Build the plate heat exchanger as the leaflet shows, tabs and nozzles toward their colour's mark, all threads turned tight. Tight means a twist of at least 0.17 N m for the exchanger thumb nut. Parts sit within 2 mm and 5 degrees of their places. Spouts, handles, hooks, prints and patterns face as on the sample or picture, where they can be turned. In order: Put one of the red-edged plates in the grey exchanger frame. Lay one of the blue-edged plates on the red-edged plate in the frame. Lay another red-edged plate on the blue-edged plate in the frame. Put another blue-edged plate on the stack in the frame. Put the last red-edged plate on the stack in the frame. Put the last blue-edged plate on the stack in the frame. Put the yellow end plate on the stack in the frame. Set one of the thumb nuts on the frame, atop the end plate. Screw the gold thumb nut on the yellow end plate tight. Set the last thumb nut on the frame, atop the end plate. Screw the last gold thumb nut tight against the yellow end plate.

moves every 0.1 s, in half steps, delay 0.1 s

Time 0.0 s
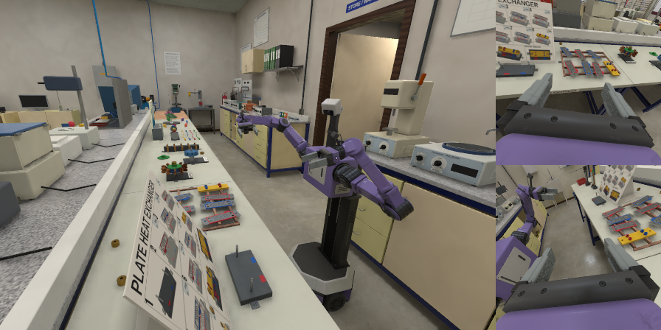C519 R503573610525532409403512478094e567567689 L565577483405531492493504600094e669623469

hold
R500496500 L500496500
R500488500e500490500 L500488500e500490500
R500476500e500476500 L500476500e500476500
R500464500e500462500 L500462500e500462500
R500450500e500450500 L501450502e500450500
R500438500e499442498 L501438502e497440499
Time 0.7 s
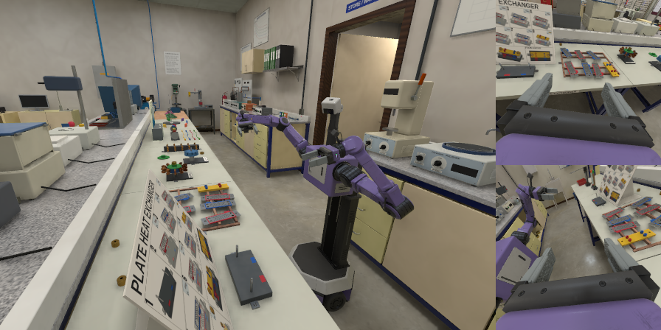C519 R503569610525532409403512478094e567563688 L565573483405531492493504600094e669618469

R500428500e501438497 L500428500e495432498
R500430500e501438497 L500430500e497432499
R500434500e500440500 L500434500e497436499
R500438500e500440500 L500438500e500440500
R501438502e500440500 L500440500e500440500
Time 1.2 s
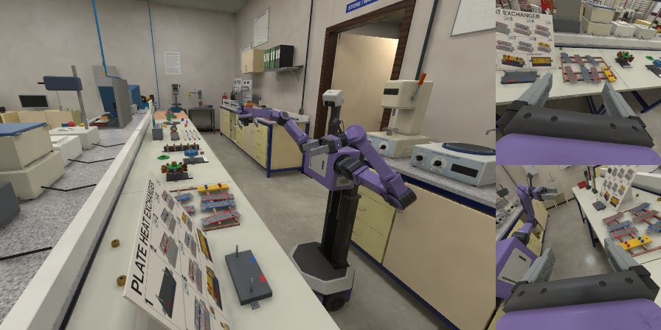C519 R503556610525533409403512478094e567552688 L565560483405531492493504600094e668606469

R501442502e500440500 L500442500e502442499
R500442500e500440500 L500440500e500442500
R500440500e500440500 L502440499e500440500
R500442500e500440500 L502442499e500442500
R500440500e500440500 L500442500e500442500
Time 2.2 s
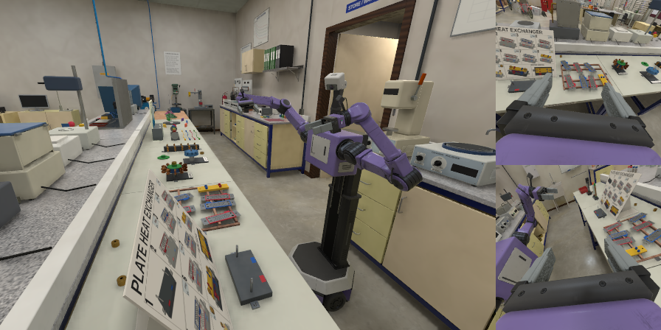C519 R503534610525532409403512478094e567529688 L565538483405531492493504600094e668583469

R500438500e500438500 L501438502e500440500
R500440500e501438502 L500440500e503440501
R500446500e501438504 L500446500e505444502
R500458500e501446504 L500458500e506454504
R500472500e501462504 L500472500e505468502
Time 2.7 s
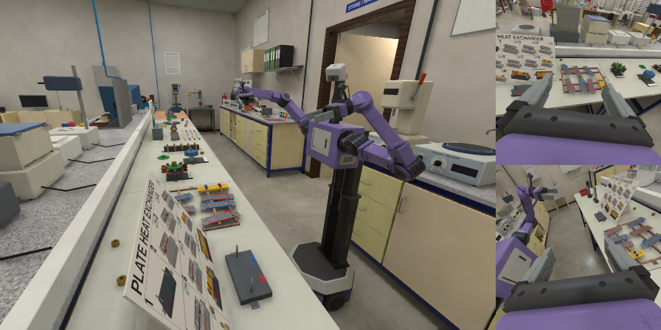C519 R503523610525532409403512478094e567517688 L565527483405531492493504600094e669572469

hold
hold
R500496500 L500496500
hold
hold
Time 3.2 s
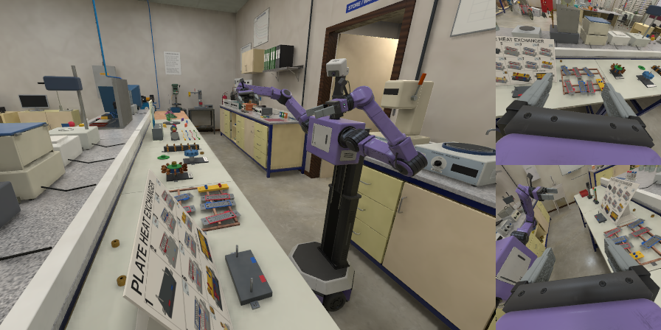C519 R503520610524532409403512478094e567515689 L565524483405531492493504600094e669570470

B501500502
B503500510
B507500523
R499500496 L499500498 B511500538
B515501550
L500502494 B519501560
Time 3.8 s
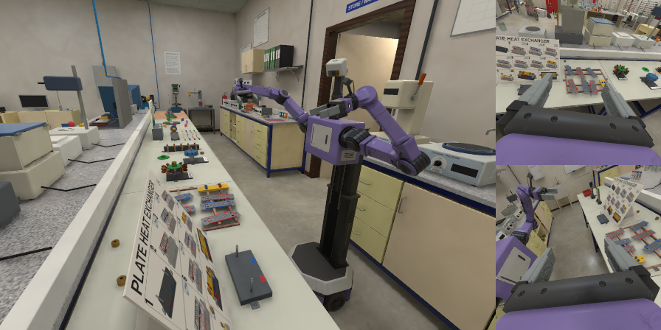C519 R501520602529532410404512473094e560515684 L569524479406531487488504599094e674570470

R500500494 B522501569
R500500496 B523502575
L502500499 B524502581
B525502582
B526502580
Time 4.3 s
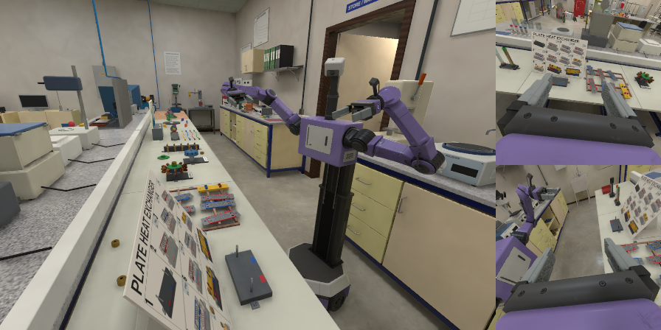C519 R495520557553532421415512448094e528515649 L594524458413531462461504592094e700570480

B525502579
B523502575
B521502568
B519501559
B515501548
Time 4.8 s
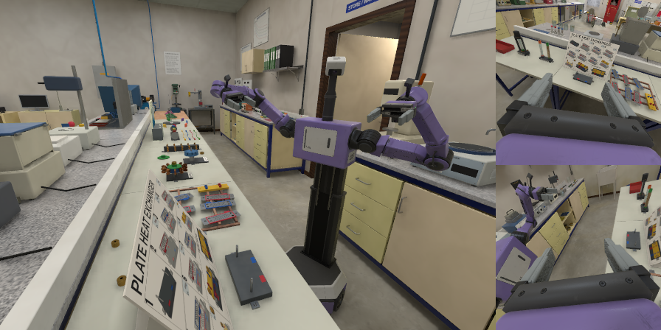C519 R500520517570532437430512429094e512515619 L621524445424531442440504580094e716570490

R500498504 L499498503 B511501536
B507500524
R498498507 B504500510
R496498508 L497498503 B506500500
B514500494
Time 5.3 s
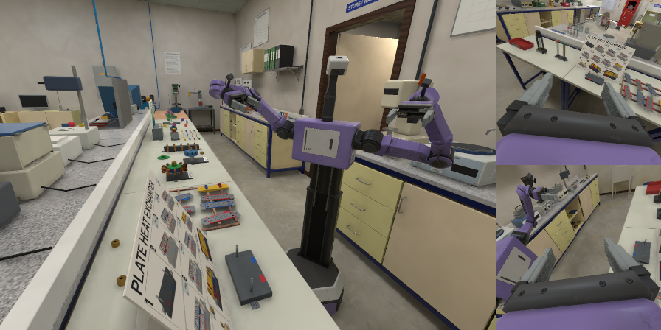C519 R506520500577533445439512422094e505515602 L634524441431531434432504573094e723570497

B526500489
B537500485
B548499480
B556499477
L492500496 B563499475
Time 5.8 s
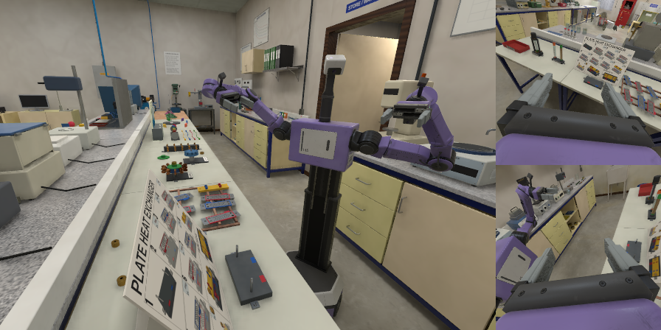C519 R492520492574533441435512425094e495515593 L618524428428531437435504576094e706570476

B567499475
B571498472
B572498472
R497502499 B573498473
B570498475
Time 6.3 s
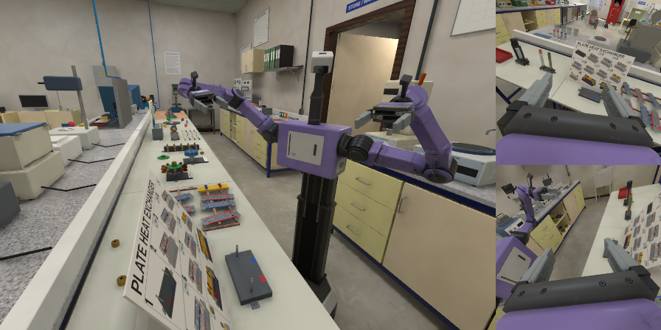C519 R463520477569533435429512431094e475515576 L581524401423531444442504582094e674570440

L501500502 B566498475
B560499478
B553499481
B544499483
B534499486
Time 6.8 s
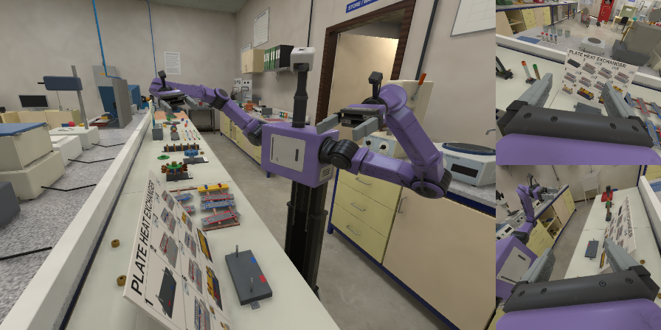C519 R435520465563532430423512437094e457515564 L547524380419531450449504586094e645570413

B523500492
B512500497
hold
hold
hold
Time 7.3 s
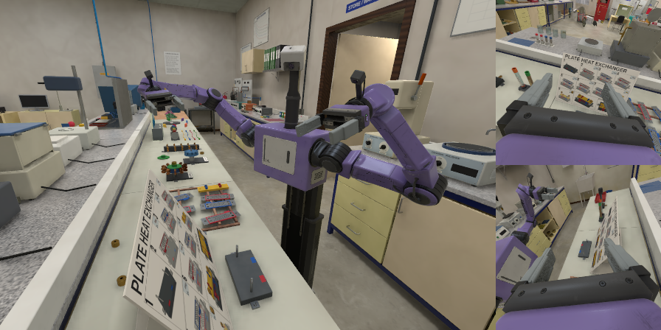C519 R428520463562532428422512439094e453515562 L538524375418531452451504587094e639570408

hold
hold
R497502497
hold
hold
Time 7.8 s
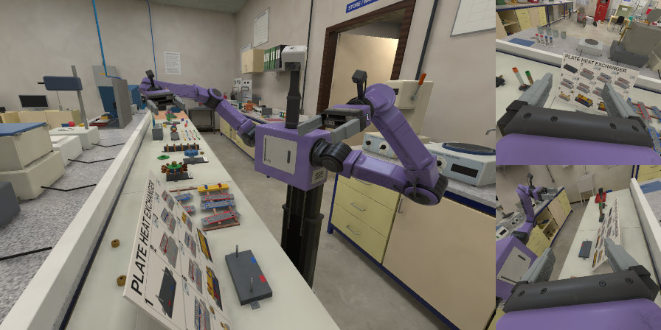C519 R428520463562532428422512439094e453515562 L538524375418531452451504587094e639570408

hold
hold
hold
R493518494501506502473
R488538490502514506500
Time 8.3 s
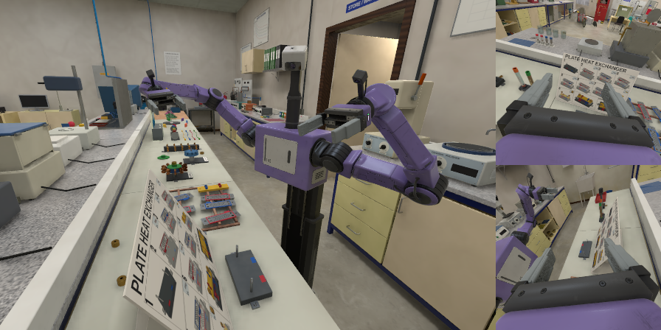C519 R429520463562532428422512439093e453515562 L539524375418531452451504587094e639570408

R478568480506526511500
R469592475507534514500
R463612469510542515500
R458622468511546517500
R457626471513550517500
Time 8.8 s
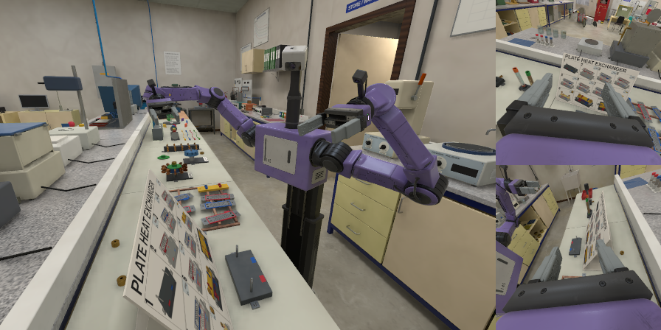C519 R424534458545539420412508454067e455513565 L539524375418531452451504587094e639570408

R459626475514550514500
R463624480515552512500
R465622485517552511500
R467618491518552508500
R470616498519552506500
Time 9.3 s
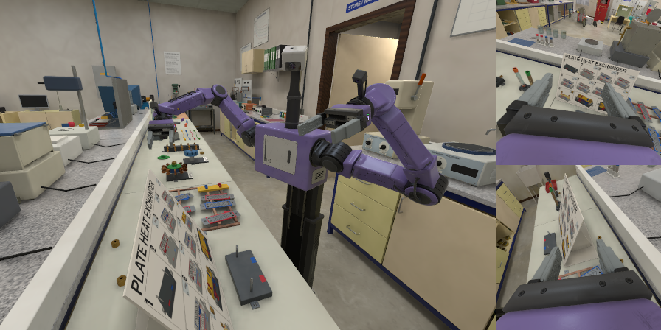C519 R417556454517548414402504482067e458510566 L539524375418531452451504587094e639570408

R474610503518552502500
R476606511517552500500
R482600515517550500500
R487596522518550498500
R492590524518550498500
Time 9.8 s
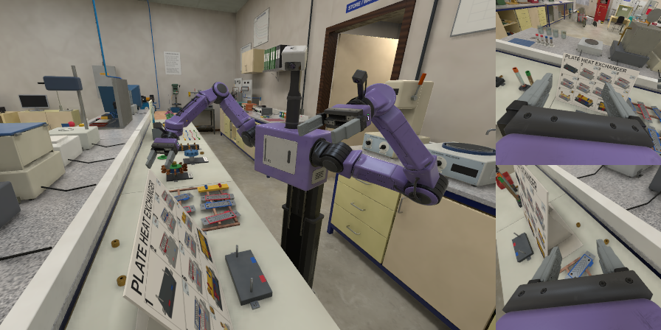C519 R412577454488558419401502516067e460507561 L539524375418531452451504587094e639570408

R496584529518552496500
R499580532518552496500
R501574538517552494500
R504570541517552494500
R507568542514552493500
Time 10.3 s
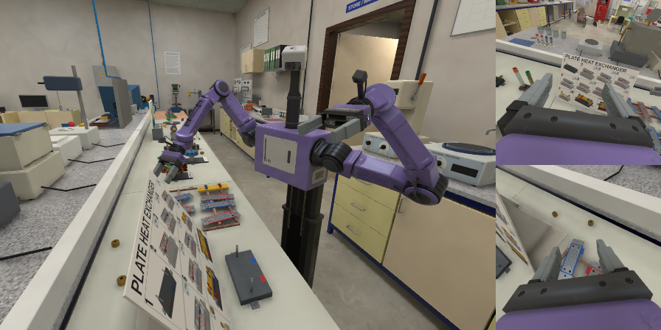C519 R411594460464568436414501550067e464504551 L539524375418531452451504587094e639570408

R510566543514550491500
R510564545514550491500
R508562546511550490500
R509562548511552490500e525498429
R510560545508550488500e522502432
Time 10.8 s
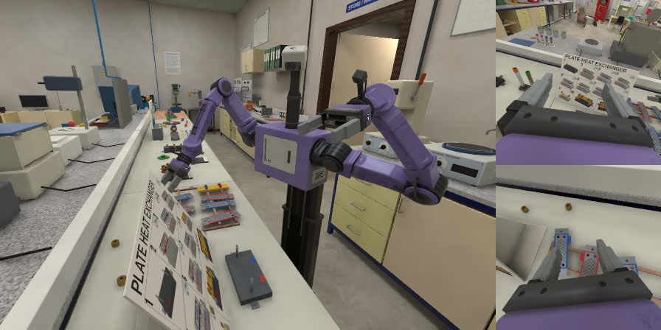C519 R413606469450575457435500576067e468502540 L539524375418531452451504587094e639570408

R509558541507548489500
R508556533505536492500
R506552521504524494500
R503540514503514497500
hold
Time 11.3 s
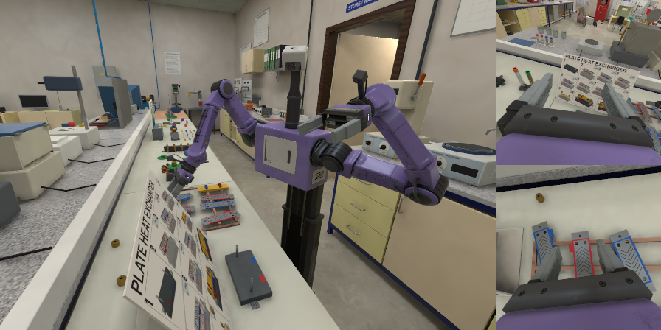C519 R415617475446580473456500590067e468505531 L539524375418531452451504587094e639570408

R501510502
R502502499500500500500
hold
hold
R503512501
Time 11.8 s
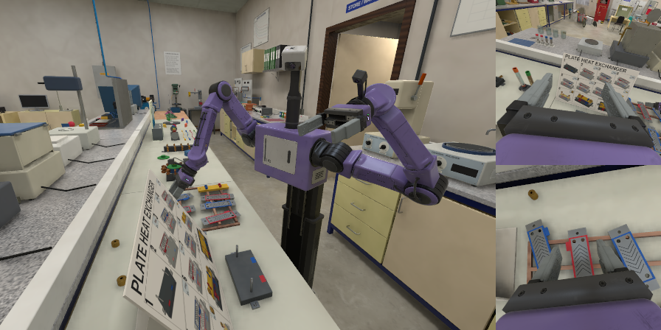C519 R415619475445580475458500591067e467505530 L539524375418531452451504587094e639570408

R503526501
R507544502
R511554500
R511554500
R508546499
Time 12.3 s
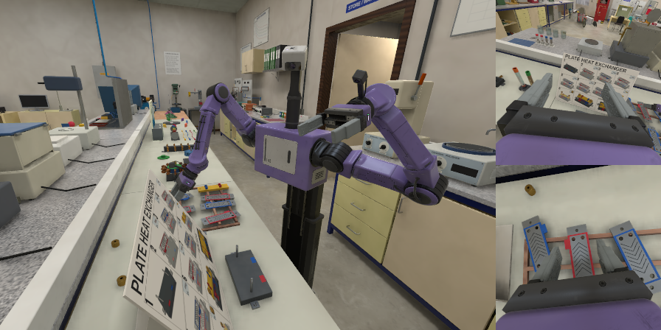C519 R416625476445580475458500591067e461510529 L539524375418531452451504587094e639570408

R506530498
hold
R503506501
hold
hold
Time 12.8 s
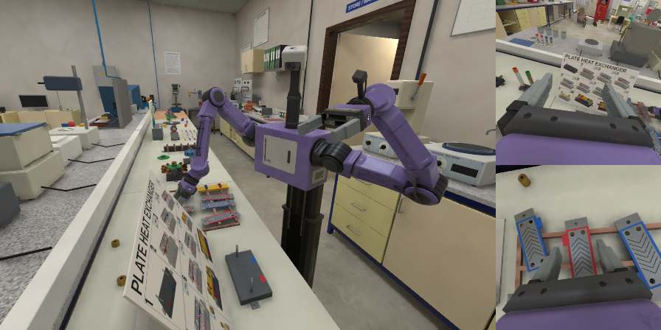C519 R417630475445580475458500591067e459513528 L539524375418531452451504587094e639570408

hold
R500512500e495508493
R500526500e488518490
R500536500e482526485
R500538500e479528489
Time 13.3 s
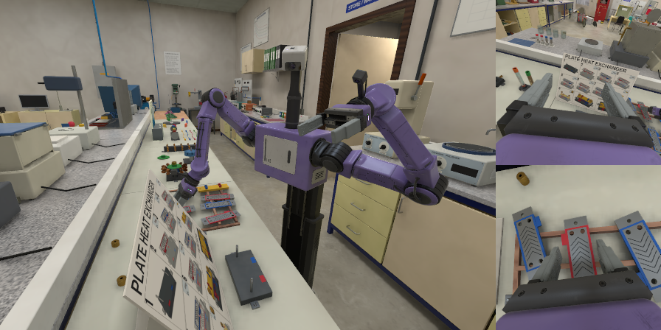C519 R417633476445580475458500591067e457515527 L539524375418531452451504587094e639570408

R498528501e485522493
Re490512495
hold
hold
hold
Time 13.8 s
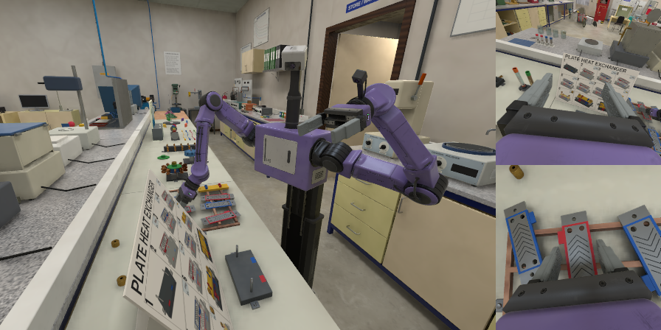C519 R417637476445580475458500591067e455518526 L539524375418531452451504587094e639570408

hold
R500500500500500500460
R500500500500500500460
R500500500500500500460
R500500500500500500490
R500500500500500500490
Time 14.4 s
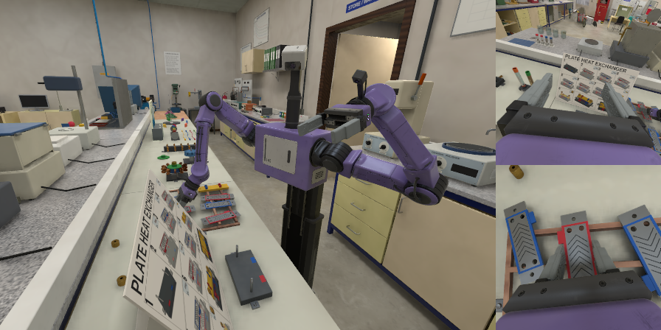C519 R417637476445580475458500591051e455518526 L539524375418531452451504587094e639570408

R500500500500500500490e483510523
Re465520545
Re450532566
Re444542574
R501498502e447546577
R501480502e467526567
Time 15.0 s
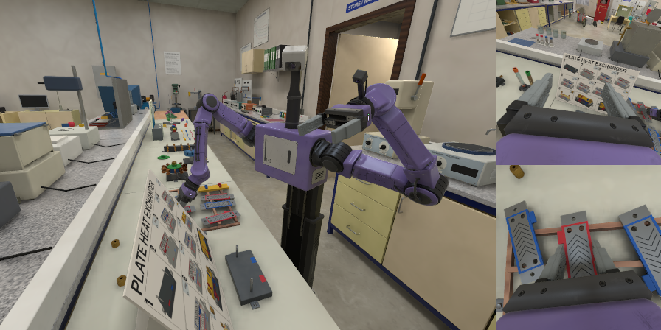C519 R417637475445580475458500591051e447523536 L539524375418531452451504587094e639570408

R502458499e492498552
R514426491500496500500e518462542
R532402484500490500500e538440535
R566406465500480500500e546436519
R596424449500472500500
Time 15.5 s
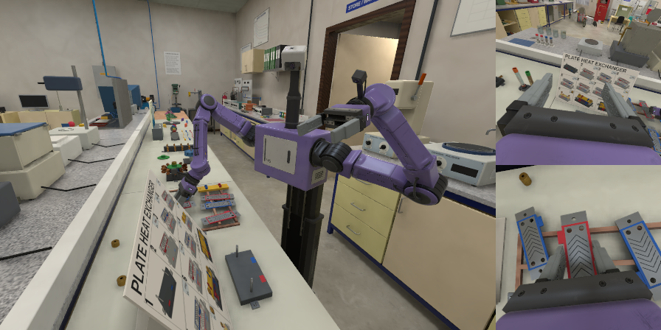C519 R419626474446580473456500590051e450518545 L539524375418531452451504587094e639570408

R621454436500464500500
R636476429500460500500
R641490425500458500500
R644496421500456500500e523492436
R642498416500454500500e525496429
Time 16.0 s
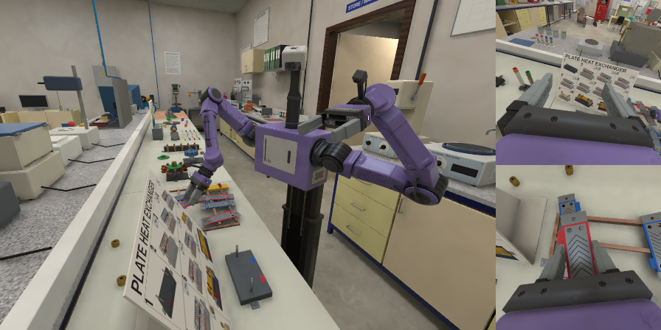C519 R442618462453580462436500577051e455513538 L539524375418531452451504587094e639570408

R638498411499452498500e528500426
R630500403499448498500e526506426
R623500395499446498500e526512426
R612500388499446498500e526518426
R601500382499446498500e524522427
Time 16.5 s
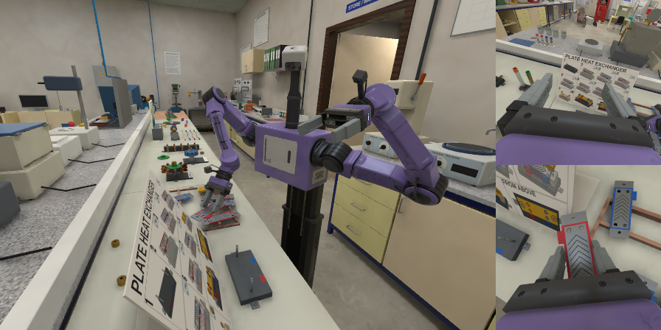C519 R467618444468580449415499553051e461514524 L539524375418531452451504587094e639570408

R587500378499446498500e525526429
R578498375497444499500e526528431
R569498374497444499500e526530433
R562498375497444499500e528536432
R558498374497446499500e523548434
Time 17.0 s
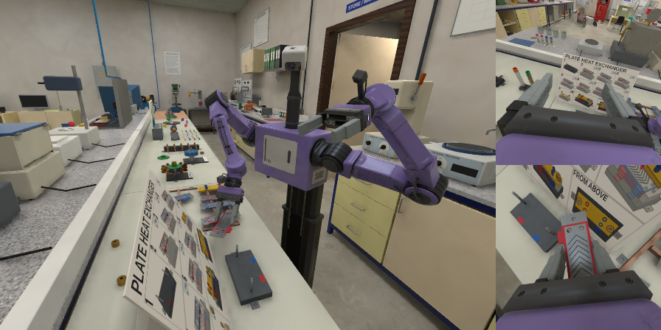C519 R483618422488580442402500520051e466519510 L539524375418531452451504587094e639570408

R557498372497446499500e505568438
R557496370497446499500
R555496373497446499500
R552500381497448499500
R544508394497454499500
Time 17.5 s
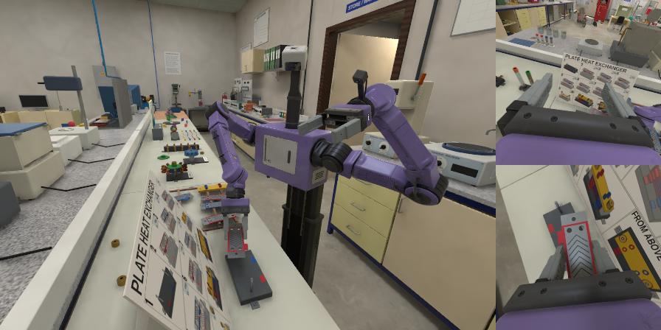C519 R495618398509580441401500485051e465536499 L539524375418531452451504587094e639570408

R532522420497466499500
R520534450497478499500
R508532476
hold
R497510497500498500500
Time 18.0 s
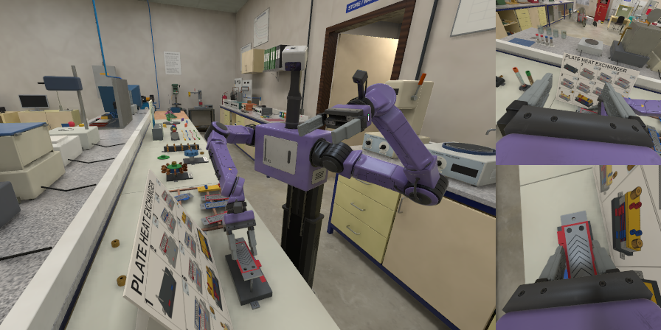C519 R500622385521580443406500466051e467551492 L539524375418531452451504587094e639570408

hold
hold
hold
hold
R499502503500502500500
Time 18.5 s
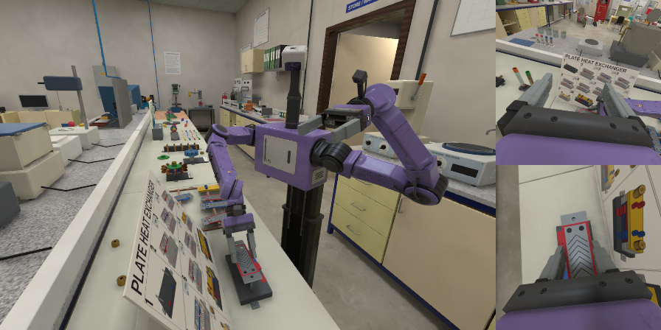C519 R500623385521580444406501466051e467551492 L539524375418531452451504587094e639570408

R500506504498504501500
R500512504
R501516504
R501520502
R503524501
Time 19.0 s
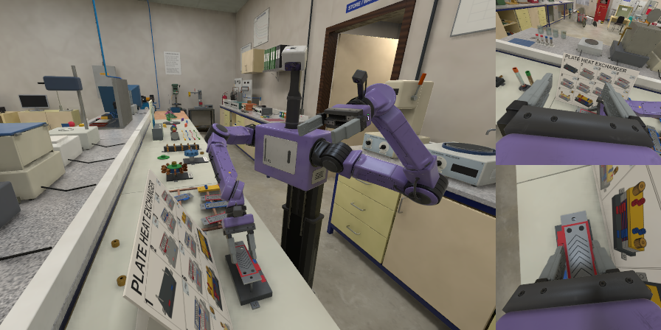C519 R500625385520580443406500467051e467551492 L539524375418531452451504587094e639570408

R500522500500500500500
R498518501
R498514501
R500512500
R500508500
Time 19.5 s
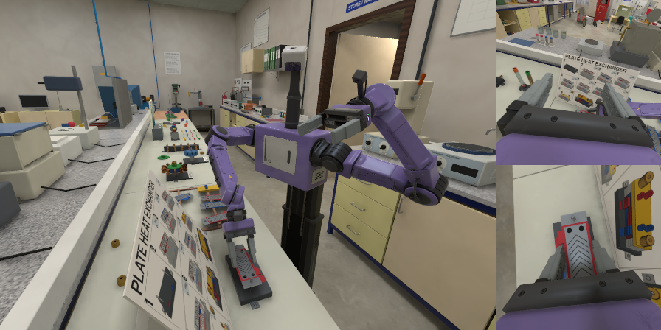C519 R500629385520580443406500467051e467553491 L539524375418531452451504587094e639570408

hold
hold
hold
hold
R501496502496500500500
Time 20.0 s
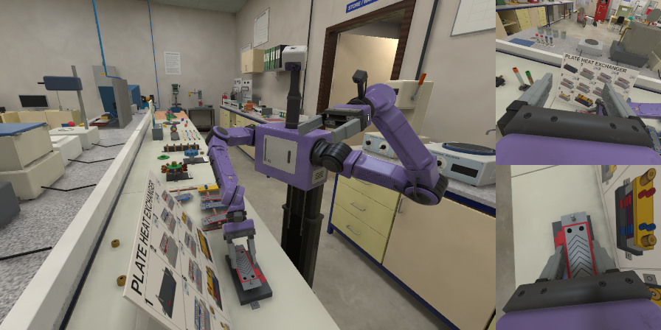C519 R500629385520580444406500467051e467554491 L539524375418531452451504587094e639570408

R501492502493500498500
R501496502
R498502501
R501506502
hold
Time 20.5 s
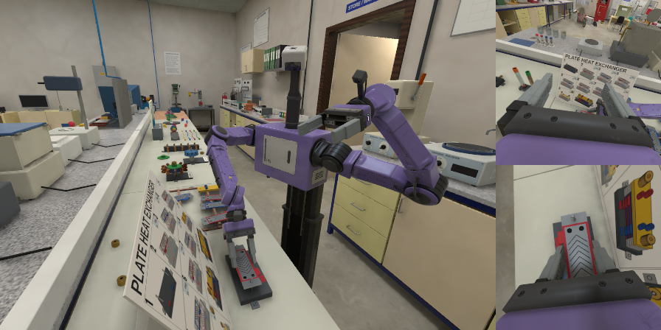C519 R500629386520578441406500467051e466553492 L539524375418531452451504587094e639570408

hold
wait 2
R500516500
R500532500
R500542500
R500540500
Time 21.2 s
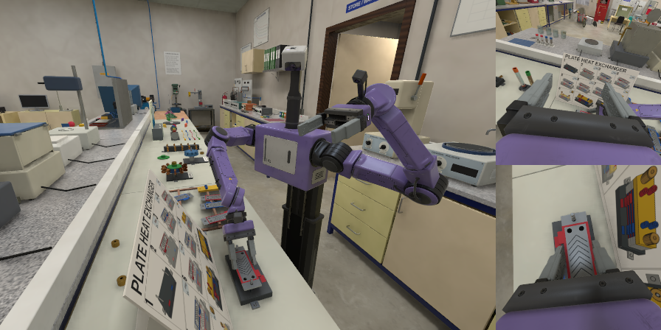C519 R500632386520578441406500467051e467556491 L539524375418531452451504587094e639570408

R498528501
hold
hold
hold
hold
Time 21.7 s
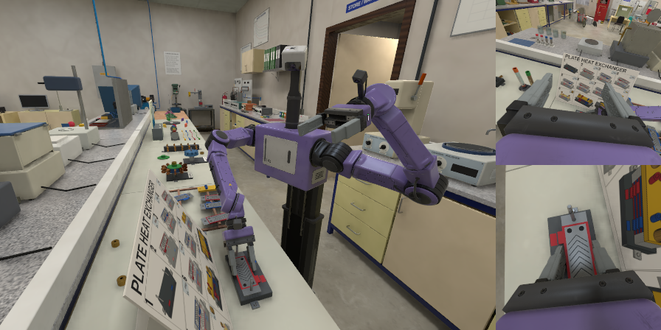C519 R500636386520578441406500467051e467558491 L539524375418531452451504587094e639570408

hold
R501504502500500500516
hold
hold
hold
R505494502
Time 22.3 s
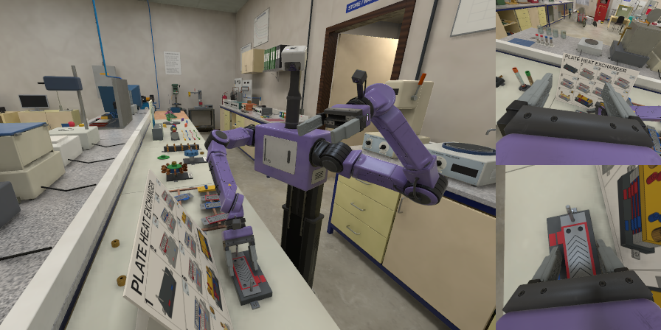C519 R500636386520578440405500467067e467558491 L539524375418531452451504587094e639570408

R505474502
R496446512502504499500e495450508
R480414527500510500500
R459414556500518500500
R439436584500528500500
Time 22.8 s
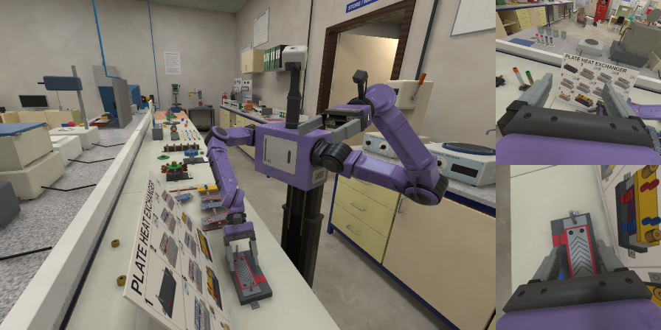C519 R499628387519578440405500470067e465548494 L539524375418531452451504587094e639570408

R423466609502536499500
R414490624502540499500
R408504632504542499500
R407510635504542499500
R407512635504542499500
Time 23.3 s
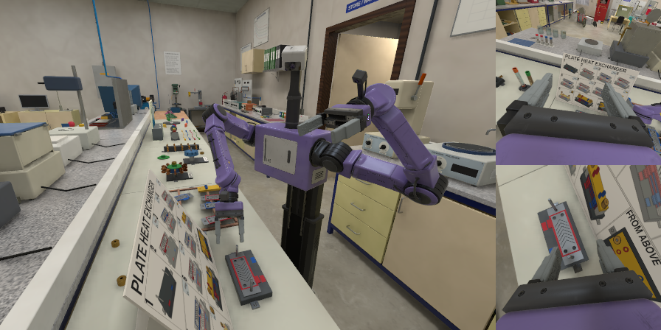C519 R484622408505578438400500492067e463526507 L539524375418531452451504587094e639570408

R404512633502542499500
R404512633500542500500e434494603
R404510632500542500500e441498605
R404508632500542500500
R405506629502540499500
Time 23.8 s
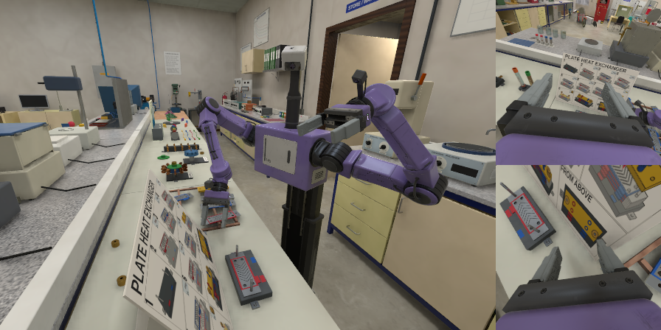C519 R466624433488579439402500520067e450524526 L539524375418531452451504587094e639570408

R400506629502540499500
R400506629502538499500
R398506629502538499500e482500618
R398506627502538499500
R396504628502536499500
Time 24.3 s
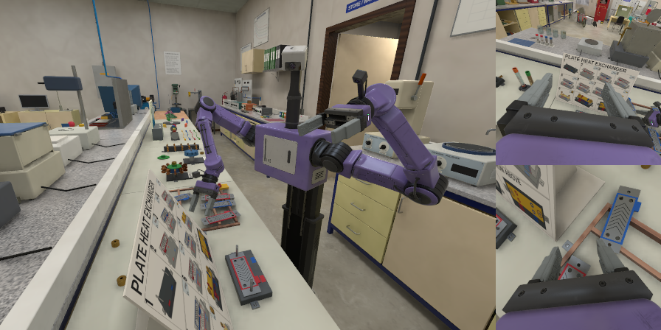C519 R447625457474579444410501543067e445525549 L539524375418531452451504587094e639570408

R395502626503536501500
R395502626503536501500
R395500624503534501500e522502607
R393500625502534499500e530500598
R393500625502534499500e535496589
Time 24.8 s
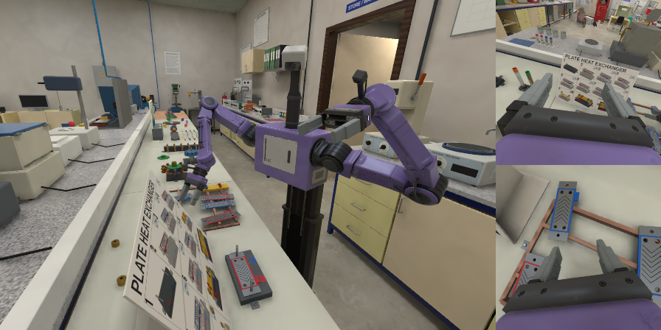C519 R430625478463579451421500561067e446526567 L539524375418531452451504587094e639570408

R396502622502534499500e535498577
R399506618502532499500e532496563
R415516600502528499500e520508548
R439532572e502522533
R465536543503512501500e492528518
